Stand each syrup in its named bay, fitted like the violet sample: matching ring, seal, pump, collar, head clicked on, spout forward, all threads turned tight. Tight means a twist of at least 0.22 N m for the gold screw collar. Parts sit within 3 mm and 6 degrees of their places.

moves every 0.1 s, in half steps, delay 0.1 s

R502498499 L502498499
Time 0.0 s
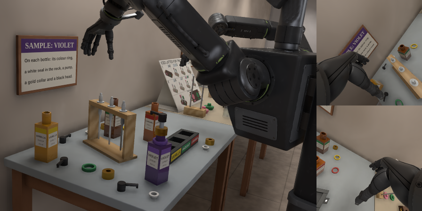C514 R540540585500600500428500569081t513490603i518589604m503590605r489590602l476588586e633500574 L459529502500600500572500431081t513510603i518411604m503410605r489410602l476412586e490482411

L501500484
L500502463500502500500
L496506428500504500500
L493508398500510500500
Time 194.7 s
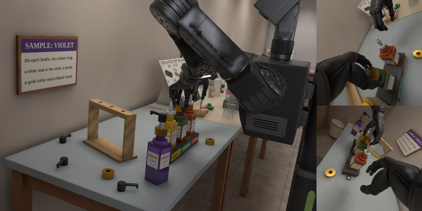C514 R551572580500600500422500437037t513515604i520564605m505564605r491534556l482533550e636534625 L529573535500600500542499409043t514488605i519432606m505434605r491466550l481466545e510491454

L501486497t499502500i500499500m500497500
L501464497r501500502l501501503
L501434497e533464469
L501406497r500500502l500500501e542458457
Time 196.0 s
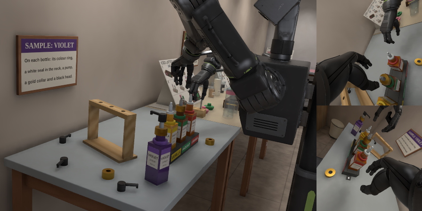C514 R551572580500600500422500437037t513515604i520564605m505564605r491534556l482533550e636534625 L529552535500600500542499409046t513490605i520432606m505431605r492466555l482467550e519483445

B482500500
B468500500
B462500500
B467499500
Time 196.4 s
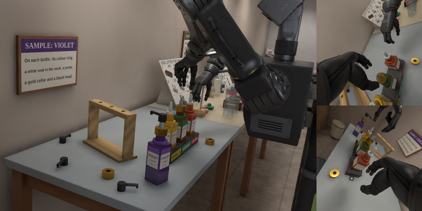C514 R556573577500600500423500437037t513515604i520564605m505564605r491534556l482533550e643534621 L534552532501600499542499409046t513490605i520432606m505431605r492466555l482467550e526483441

B481499500
hold
hold
hold
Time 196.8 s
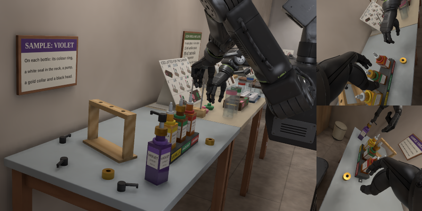C514 R567572572499600500422499437037t513515604i520564605m505564605r491534556l482533550e651534617 L545551527500600500542500409046t513490605i520432606m505431605r492466555l482467550e534484438

hold
hold
hold
hold
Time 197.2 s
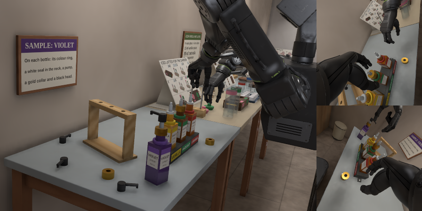C514 R566572573499600500423500437037t513515604i520564605m505564605r491534556l482533550e651534618 L544552528500600500542500409046t513490605i520432606m505431605r492466555l482467550e534483438

hold
hold
hold
L488502483i500499500
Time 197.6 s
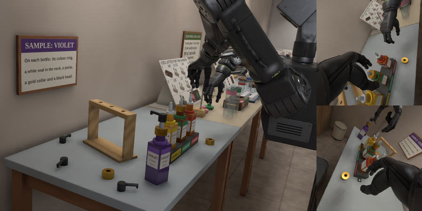C514 R565572573500600500423500437037t513515604i520564605m505564605r491534556l482533550e651534618 L543552528501600499542499409046t513490605i520432606m505431605r492466555l482467550e533483438

L467504467
L440510445500498500500
L419512429e483552411
L408514416500496500500e487562398
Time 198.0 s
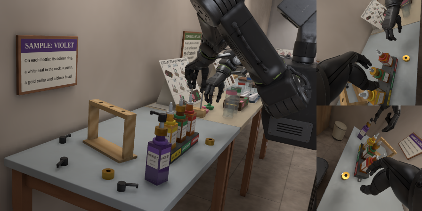C514 R566572573499600500422500437037t513515604i520564605m505564605r491534556l482533550e651534618 L539552524500600500543499410047t513490605i520431606m505431605r492466555l482467550e532487432

L403514412500496500500e486580395
L402516410500494500500e488594396
L399518409498494501500
L399518409499494503500
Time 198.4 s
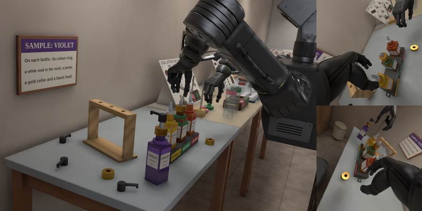C514 R566572573499600500422500437037t513515604i520564605m505564605r491534556l482533550e651534618 L523555510501600500544500410047t513490605i520431606m505431605r492466555l482467550e529499414

L399516409499494503500e509590425
L399516409499494503500
L399516409498492501500
L397516409
